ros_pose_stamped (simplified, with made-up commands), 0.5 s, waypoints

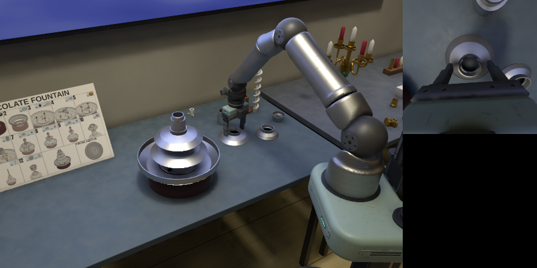R 340 -501 38, 0 0 -100, -78 -63 0, 82. Base. Camera 476 828 874, 0 -84 -54, -100 -1 1
pose: {position: {x: 0.3396, y: -0.5012, z: 0.0380}, orientation: {x: -0.901, y: 0.433, z: 0.000, w: 0.002}}
gripper: {position: 0.0823}
base: {forward: 0.0000, left: 0.0000, turn_left: 0.000}

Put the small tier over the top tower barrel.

pose: {position: {x: 0.3395, y: -0.5010, z: 0.0380}, orientation: {x: -0.901, y: 0.433, z: -0.003, w: -0.002}}
gripper: {position: 0.0443}
